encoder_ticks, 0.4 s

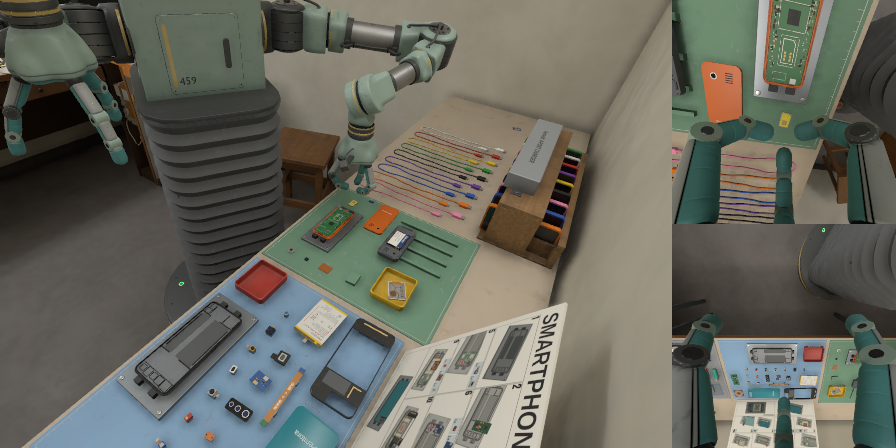R joints 106 48 -74 118 -120 140 110, 390 -229 314, 0 0 -100, 0 100 0, 142, tips 0 -82 147, 71 41 147, -71 41 147. L joints 88 63 -104 135 -131 95 -66, 339 278 57, 0 0 -100, -35 -94 0, 26, tips 0 21 132, 18 -10 132, -18 -10 132. Torso joints 346. Base. Camera 981 -130 584, -66 38 -65, 45 89 6
3258,2600,1207,3385,677,3645,3304,142,0,-82,147,71,41,147,-71,41,147,3047,2768,863,3588,557,3130,1300,26,0,21,132,18,-10,132,-18,-10,132,346,0,0,2048

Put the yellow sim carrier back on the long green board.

3258,2600,1207,3385,677,3645,3304,142,0,-82,147,71,41,147,-71,41,147,3059,2797,841,3601,556,3118,1193,26,0,21,132,19,-10,133,-18,-10,132,346,0,0,2048
